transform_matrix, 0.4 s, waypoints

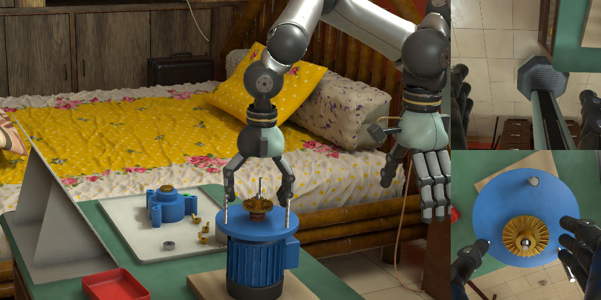R 580 -100 237, 0 -1 -100, -95 31 0, 84, tips 0 -54 145, 23 47 146, 0 47 147, -23 47 147. L 449 213 338, 0 0 -100, 0 -100 0, 126, tips 0 76 145, 23 -74 147, 0 -74 147, -23 -74 147. Base. Camera 1162 1165 781, -36 -88 -31, -93 37 2
right matrix: -0.307 -0.952 0.001 0.580 -0.952 0.307 -0.008 -0.100 0.007 -0.004 -1.000 0.237; gripper: 0.084; thumb: 0.000 -0.054 0.145; index: 0.023 0.047 0.146; middle: 0.000 0.047 0.147; ring: -0.023 0.047 0.147
left matrix: 1.000 0.001 -0.003 0.449 0.001 -1.000 -0.001 0.213 -0.003 0.001 -1.000 0.338; gripper: 0.126; thumb: 0.000 0.076 0.145; index: 0.023 -0.074 0.147; middle: 0.000 -0.074 0.147; ring: -0.023 -0.074 0.147
base: 0.000 0.000 0.000

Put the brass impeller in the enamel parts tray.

right matrix: -0.307 -0.952 0.003 0.580 -0.952 0.307 -0.007 -0.100 0.006 -0.005 -1.000 0.220; gripper: 0.054; thumb: 0.000 -0.041 0.145; index: 0.023 0.029 0.147; middle: 0.000 0.029 0.147; ring: -0.023 0.029 0.147
left matrix: 1.000 0.001 -0.003 0.448 0.001 -1.000 -0.001 0.214 -0.003 0.001 -1.000 0.338
